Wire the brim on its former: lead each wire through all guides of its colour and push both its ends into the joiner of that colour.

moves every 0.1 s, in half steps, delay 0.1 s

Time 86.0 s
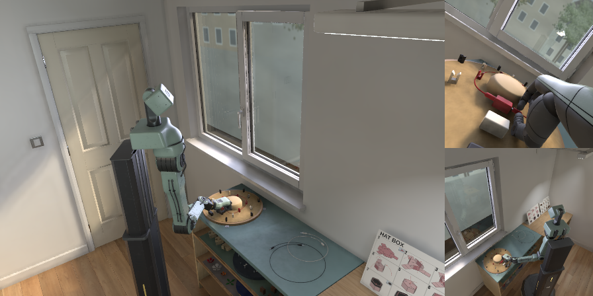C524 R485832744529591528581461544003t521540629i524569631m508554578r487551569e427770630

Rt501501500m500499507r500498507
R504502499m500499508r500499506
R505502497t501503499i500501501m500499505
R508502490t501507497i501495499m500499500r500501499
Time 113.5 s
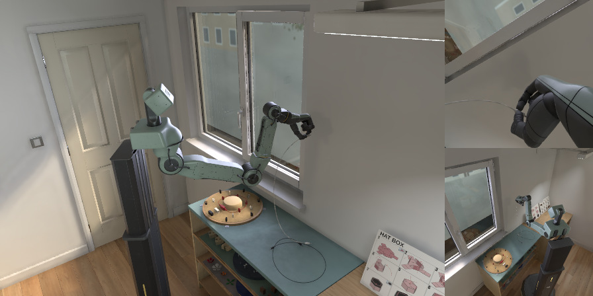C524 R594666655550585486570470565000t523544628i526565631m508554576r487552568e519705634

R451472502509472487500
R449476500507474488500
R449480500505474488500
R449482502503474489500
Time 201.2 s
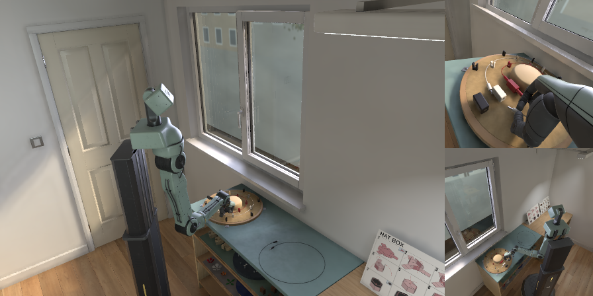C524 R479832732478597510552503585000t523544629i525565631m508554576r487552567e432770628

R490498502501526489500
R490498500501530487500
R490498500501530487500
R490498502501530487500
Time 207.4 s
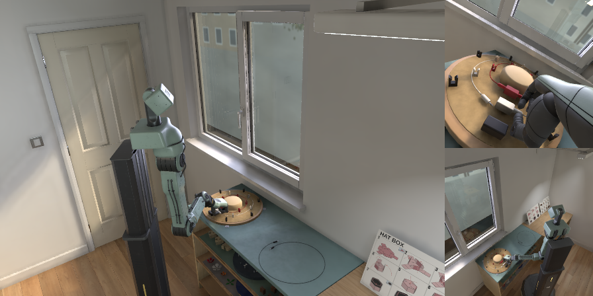C524 R473832738502598519585488551003t522540629i524573631m508552589r487549580e427771625

R500484500
R500470500
R498460500
R491464506498506499500
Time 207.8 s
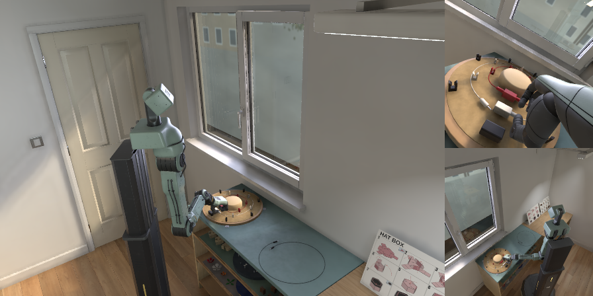C524 R473827738503598519585488551008t522537629i524576631m508553589r487549580e427771625

R485474516493510498500
R476488529489516497500
R469500534487522497500
R467504535486522495500
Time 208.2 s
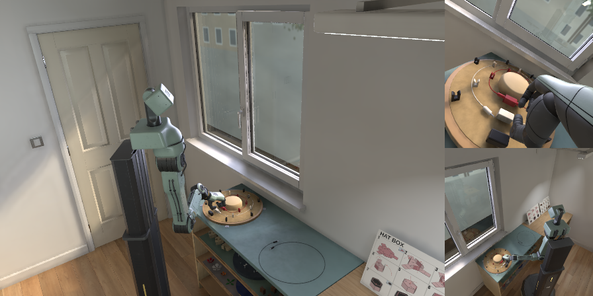C524 R469823742506599513589489543008t522537629i524576631m508553589r487549580e427770631

R471506532486520495500
R479504524491516498500
R487502514494510499500
R493500506
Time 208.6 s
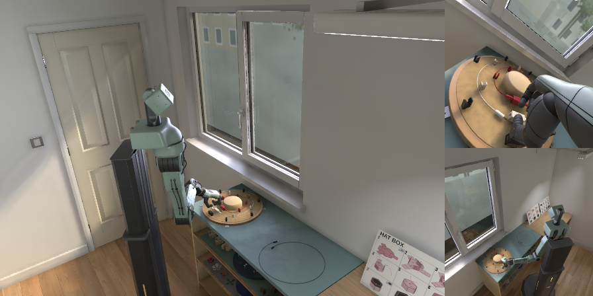C524 R464824748510599505594489532008t522537629i524576631m508553589r487549580e426767645

hold
R500500500500500500500
hold
hold
R495510514500502500500
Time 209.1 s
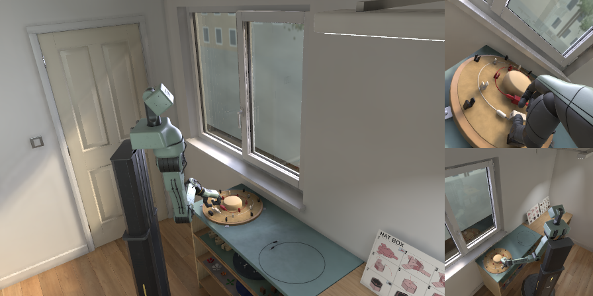C524 R463824749510599503595489530008t522537629i524576631m508553589r487549580e426767648

R490520527500506500500
R486524534500506500500
R485528532500506500500
R492530518
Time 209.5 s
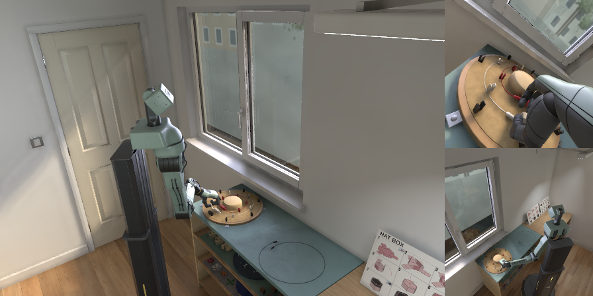C524 R461829755510599503596489527008t522537629i524576631m508553589r487549580e426764654

R497530505
R500524498
R500520498
R500512500
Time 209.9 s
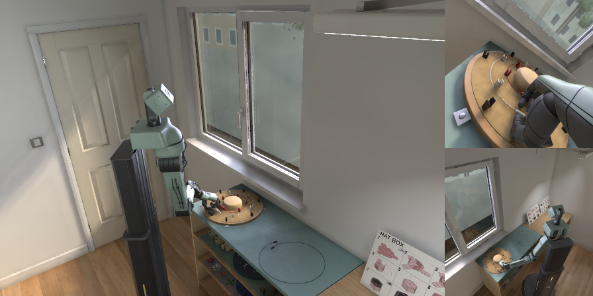C524 R460835756510599502596489526008t522537629i524576631m508553589r487549580e425763658

hold
Rt501499501
hold
Rt501501502i500498500
Rt501504501i500494499
Ri500495500
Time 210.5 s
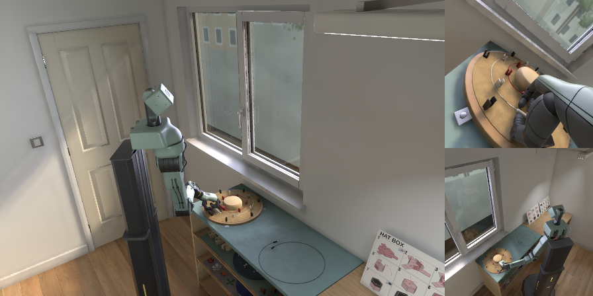C524 R460835756510599503596490526007t521538628i524575631m508553589r487549580e425763659

Ri501495500
Ri500495500
Rt500501501i500495500
Rt500502501i500495500
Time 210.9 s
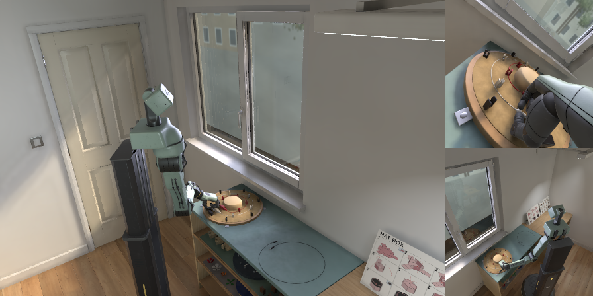C524 R460835756510599503596489526000t522542628i524568631m508553589r487549580e425763659

Rt500499500i500499499
Rt501501499i501498498m500500498r500500498
Rt501502499i501497498m500500496r500500496
Rt501503500
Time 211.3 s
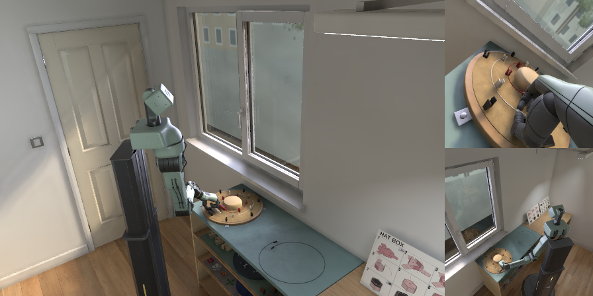C524 R460835756510599503596489526000t522542627i525566630m508553589r487549579e425763659

Rm500500496r500500497
Rm500500496r500500497
Ri500497499m500500496r500500497
Rm500500496r500500497
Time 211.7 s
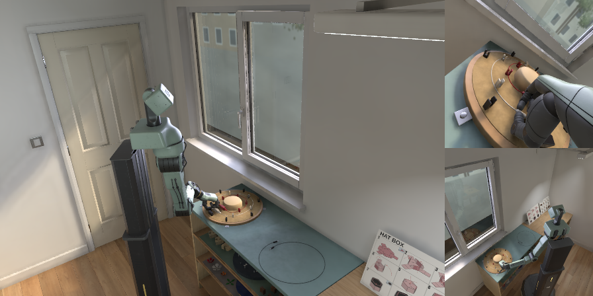C524 R460835756510599503596489526000t522542627i525566630m508553583r487549574e425763659

Rm500500497r500501497
R501496498
R501490498m500501498r500501498
R500492500t500504499r500501498
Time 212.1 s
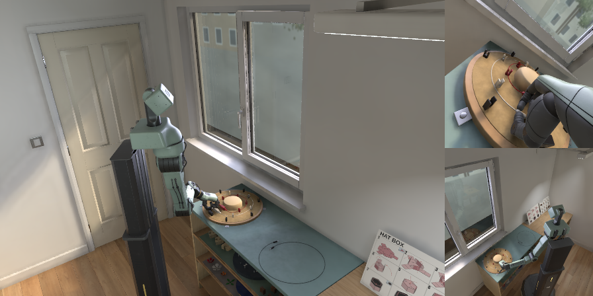C524 R460835756510599503596489526000t522542628i525566631m508553579r487550571e425763658

R500496500
hold
hold
R502492500502496501500t501505498i501495498m500500501r500500501
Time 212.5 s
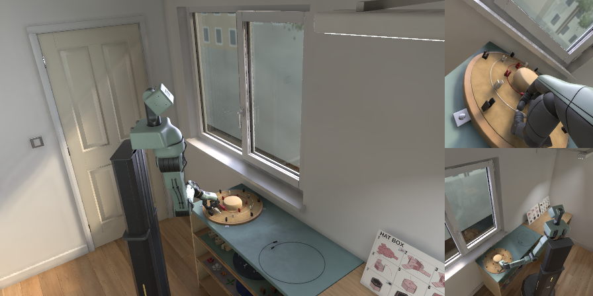C524 R461834756510599503596489526000t522543628i525566631m508554578r487551569e425763658

R504482501504492501500t501510496i502490495
R505470503504486501500t502515492i503485491
R504460507506484499500t502515492m500500499r500501499
R499454513504494499500t502516491i503484490m500500498
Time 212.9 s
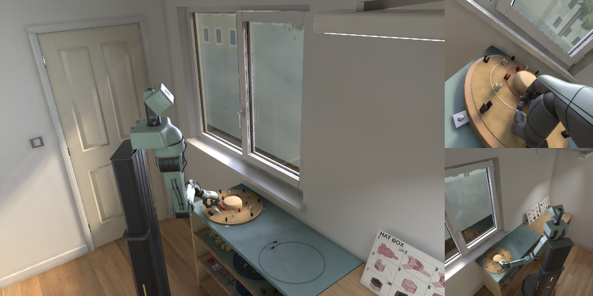C524 R461830757509599506594489531000t522544628i525565631m508554578r487551570e426764654

R492448518503508497500r500501498
R488444517505516495500
R490444509509518496500
R501442494518514498500
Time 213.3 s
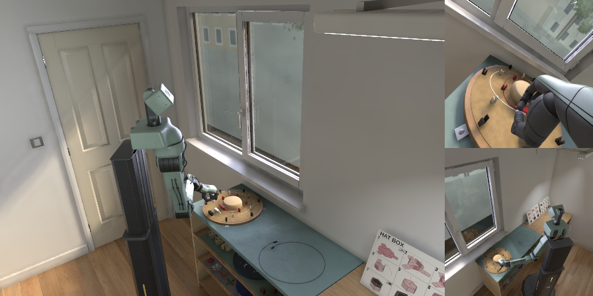C524 R460819760512599509595486528000t522544628i525565631m508554577r487552568e425764656

R510440483524510496500
R515440484523510494500
R514442497517514496500
R514444513507520494500
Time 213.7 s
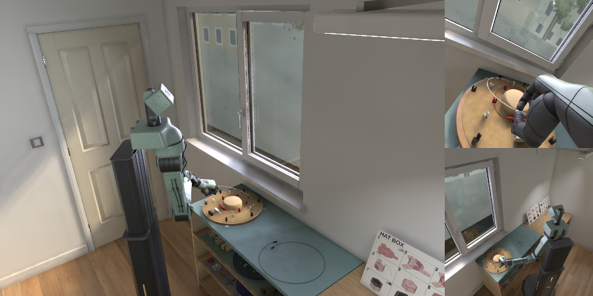C524 R462805758516596523596479517000t522544628i525565631m508554577r487552568e424766650

R511448526498524492500
R507452527490526494500
R504460517487524497500
R497478497484512500500
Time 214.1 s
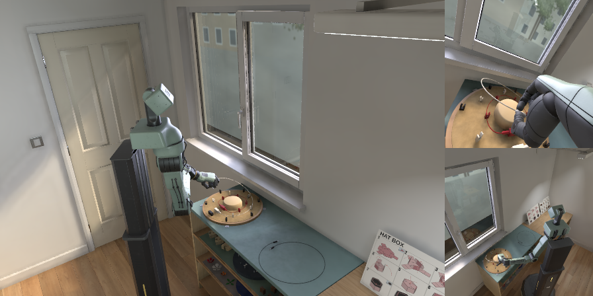C524 R464794762524595520597475500000t522544628i525565631m508554577r487552568e423761662

R488498478479502507500
R483512465478494512500
R482518459478490512500
R486518466482492511500
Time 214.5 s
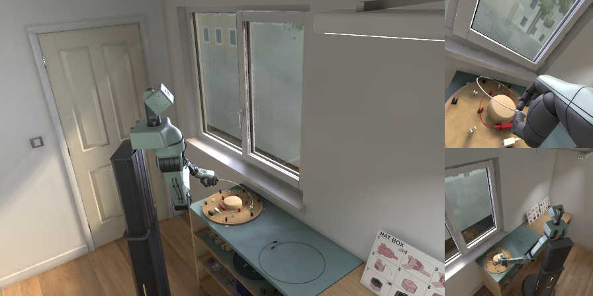C524 R462792758521598506598479500000t522544628i525565631m508554577r487552568e423759666

R491508480487496507500
R496504491
R500502498
hold
